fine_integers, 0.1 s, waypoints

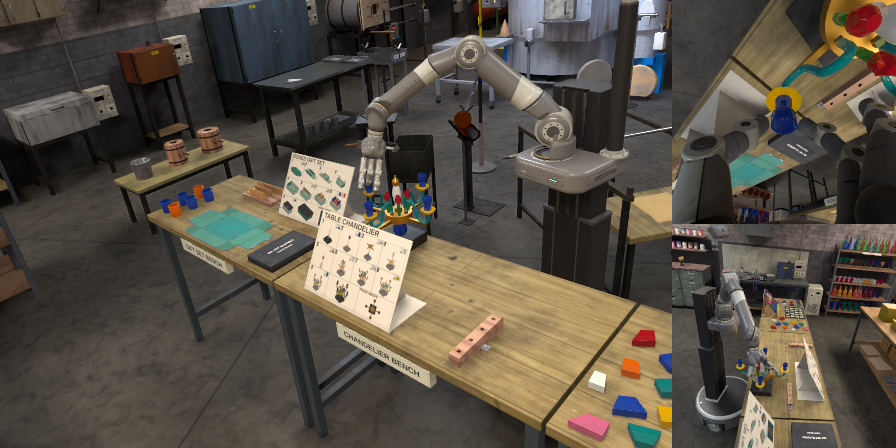R 528 -506 1116, 23 -12 -97, 57 82 4, 36, tips 0 -31 175, 30 97 175, 0 28 177, -30 103 173. Base. Camera 1587 1199 1958, -41 -79 -46, -84 52 -14
52783,-50611,111593,8685,27519,-624,3573,0,-3064,17525,3034,9747,17532,0,2840,17740,-3034,10340,17310,0,0,0

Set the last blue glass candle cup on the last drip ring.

52742,-50583,114796,8659,27440,-655,4524,0,-3576,17518,3034,11979,16108,0,3340,17840,-3034,12164,15950,-48,0,0
